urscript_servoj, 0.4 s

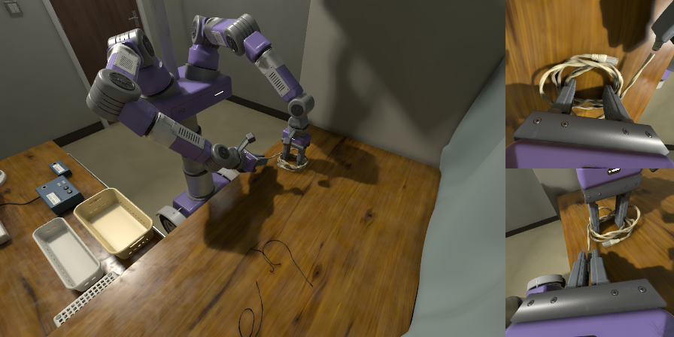R joints 43 75 34 92 14 28 57, 496 -52 36, 18 85 -49, 98 -21 -1, 11. L joints -28 85 -42 61 33 49 81, 571 46 12, 0 -2 -100, -100 7 0, 51. Torso joints 345. Camera 867 -599 579, -45 59 -66, 80 61 0
servoj([0.7443, 1.3177, 0.5954, 1.5970, 0.2464, 0.4885, 0.9968]) # right
rq_move(225) # right
servoj([-0.4821, 1.4846, -0.7407, 1.0641, 0.5813, 0.8576, 1.4218]) # left
rq_move(117) # left
set_torso([0.345])

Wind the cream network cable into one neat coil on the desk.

servoj([0.7164, 1.3428, 0.6064, 1.5855, 0.2643, 0.4488, 1.0022]) # right
rq_move(255) # right
servoj([-0.4159, 1.4332, -0.6047, 1.0711, 0.3695, 0.8097, 0.7687]) # left
